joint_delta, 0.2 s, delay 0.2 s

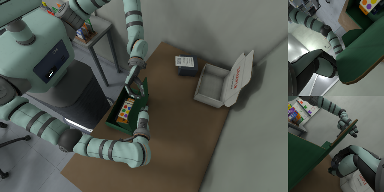R joints 73 20 -6 52 134 -117 -31, 597 -37 959, -11 52 -85, -18 83 53, 20, tips 13 23 104, 18 56 105, 4 56 105. L joints 130 60 -121 109 75 26 -67, 568 -7 1069, 82 -54 -16, 56 82 12, 3, tips 13 -31 105, 16 -46 104, 3 -48 105. Torso joints 178. Base. Camera 672 -227 1574, -16 40 -90, 92 40 1

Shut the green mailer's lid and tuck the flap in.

R508499501483500497493499t500499500i500499499m500500500 L444533555573667469243501t500500500i502498502m500500500 T499 B500500500
